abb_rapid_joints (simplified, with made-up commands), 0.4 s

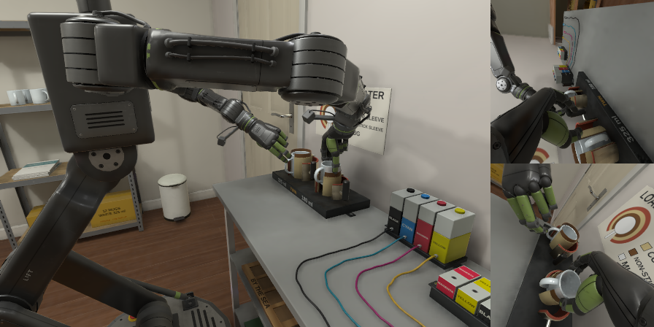R joints 83 27 -101 68 114 -42 -44, 585 -71 116, 4 0 -100, 33 94 2, 50, tips 15 12 124, 23 78 126, 6 77 126, -10 43 56, -22 42 51. L joints 69 45 -96 117 21 -35 -2, 487 53 124, 72 0 -69, -1 100 0, 30, tips 15 -24 124, 23 -69 126, 6 -69 125, -10 -40 66, -22 -39 60. Torso joints 387. Base. Camera 100 -707 394, 30 90 -32, 94 -33 -5
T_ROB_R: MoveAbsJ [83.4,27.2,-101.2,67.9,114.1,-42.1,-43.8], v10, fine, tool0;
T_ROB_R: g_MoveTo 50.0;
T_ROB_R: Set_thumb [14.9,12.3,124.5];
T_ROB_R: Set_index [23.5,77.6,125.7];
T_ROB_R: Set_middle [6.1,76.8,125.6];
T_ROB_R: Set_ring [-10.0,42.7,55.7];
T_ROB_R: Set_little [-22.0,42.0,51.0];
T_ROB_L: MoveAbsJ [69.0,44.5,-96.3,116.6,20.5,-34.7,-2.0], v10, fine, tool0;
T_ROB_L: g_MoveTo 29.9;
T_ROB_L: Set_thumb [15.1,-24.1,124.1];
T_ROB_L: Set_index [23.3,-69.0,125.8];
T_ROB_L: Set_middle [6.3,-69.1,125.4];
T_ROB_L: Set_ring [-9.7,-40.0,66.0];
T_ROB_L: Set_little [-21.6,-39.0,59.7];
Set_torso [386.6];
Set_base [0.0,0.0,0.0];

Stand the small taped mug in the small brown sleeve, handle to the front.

T_ROB_R: MoveAbsJ [83.5,27.3,-101.2,68.0,114.1,-42.0,-43.7], v10, fine, tool0;
T_ROB_R: g_MoveTo 35.5;
T_ROB_R: Set_thumb [15.4,32.5,121.5];
T_ROB_R: Set_index [22.5,67.6,124.3];
T_ROB_R: Set_middle [5.9,66.8,123.2];
T_ROB_R: Set_ring [-10.3,42.1,55.9];
T_ROB_R: Set_little [-21.5,41.6,51.0];
T_ROB_L: MoveAbsJ [67.5,27.3,-93.6,108.5,18.8,-43.8,1.0], v300, fine, tool0;
T_ROB_L: g_MoveTo 30.0;
T_ROB_L: Set_thumb [14.8,-24.3,124.5];
T_ROB_L: Set_index [23.3,-69.2,125.8];
T_ROB_L: Set_middle [6.2,-69.3,125.5];
T_ROB_L: Set_ring [-9.8,-40.1,65.4];
T_ROB_L: Set_little [-21.4,-39.1,59.8];
